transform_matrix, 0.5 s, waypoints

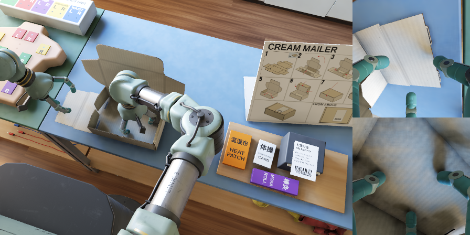R 495 -35 17, 0 1 -100, -20 98 1, 83, tips 0 -50 146, 44 24 146, -42 24 146. L 482 228 45, 10 -43 -90, -21 87 -44, 73, tips 0 45 147, 39 -22 147, -39 -22 147. Base. Camera 166 -278 921, 39 11 -92, 29 -96 1
right matrix: -0.980 -0.198 0.001 0.495 -0.198 0.980 0.005 -0.035 -0.002 0.005 -1.000 0.017; gripper: 0.083; thumb: 0.000 -0.050 0.146; index: 0.044 0.024 0.146; middle: -0.042 0.024 0.146
left matrix: -0.973 -0.206 0.100 0.482 -0.229 0.874 -0.429 0.228 0.001 -0.440 -0.898 0.045; gripper: 0.073; thumb: 0.000 0.045 0.147; index: 0.039 -0.022 0.147; middle: -0.039 -0.022 0.147
base: 0.000 0.000 0.000

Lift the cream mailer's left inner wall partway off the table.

right matrix: -0.980 -0.198 -0.005 0.493 -0.198 0.980 -0.001 -0.037 0.005 0.000 -1.000 0.001; gripper: 0.086; thumb: 0.000 -0.050 0.147; index: 0.043 0.026 0.147; middle: -0.046 0.027 0.148
left matrix: -0.974 -0.205 0.101 0.483 -0.228 0.870 -0.437 0.228 0.001 -0.449 -0.894 0.043; thumb: 0.000 0.044 0.147; index: 0.039 -0.022 0.146
base: 0.000 0.000 -0.001
